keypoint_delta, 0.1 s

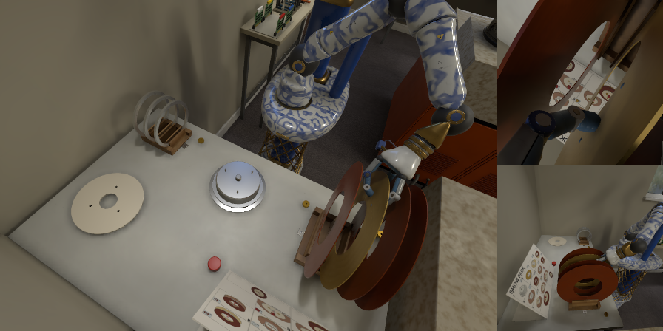R 354 528 293, -55 75 -37, 75 25 -62, 59, tips 0 13 132, 40 30 146, -39 31 146. Base. Camera 810, 7 82 56, 100 -8 0

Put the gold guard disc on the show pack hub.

R499495502496499504502502498t500516482i500492500m501491500 B500500500
